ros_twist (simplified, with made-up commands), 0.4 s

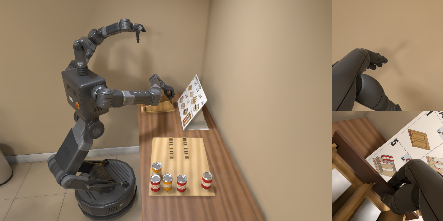R 650 -103 884, 7 -12 -99, 93 -36 12, 0, tips 14 41 123, 16 56 125, 4 54 125, -12 51 121, -27 51 109. L 547 111 1367, 45 21 -87, -79 -36 -50, 96, tips 15 12 123, 21 -106 124, 4 -106 125, -13 -107 122, -28 -104 102. Base. Camera -477 -1281 1843, 56 61 -56, 74 -68 1

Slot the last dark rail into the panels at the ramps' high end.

right_twist: {linear: {x: 0.003, y: 0.005, z: -0.003}, angular: {x: 0.00, y: 0.00, z: 0.00}}
right_gripper: {position: 0.000}
right_thumb: {thumb_x: 0.000, thumb_y: 0.000, thumb_z: 0.000}
right_index: {index_x: 0.000, index_y: 0.000, index_z: 0.000}
right_middle: {middle_x: 0.000, middle_y: 0.000, middle_z: 0.000}
right_ring: {ring_x: 0.000, ring_y: 0.000, ring_z: 0.000}
right_little: {little_x: 0.000, little_y: 0.000, little_z: 0.000}
left_twist: {linear: {x: 0.001, y: 0.000, z: 0.000}, angular: {x: 0.00, y: 0.00, z: 0.00}}
left_gripper: {position: 0.096}
left_thumb: {thumb_x: 0.000, thumb_y: 0.000, thumb_z: 0.000}
left_index: {index_x: 0.000, index_y: 0.000, index_z: 0.000}
left_middle: {middle_x: 0.000, middle_y: 0.000, middle_z: 0.000}
left_ring: {ring_x: 0.000, ring_y: 0.000, ring_z: 0.000}
left_little: {little_x: 0.000, little_y: 0.000, little_z: 0.000}
cmd_vel: {linear: {x: 0.000, y: 0.000}, angular: {z: 0.000}}
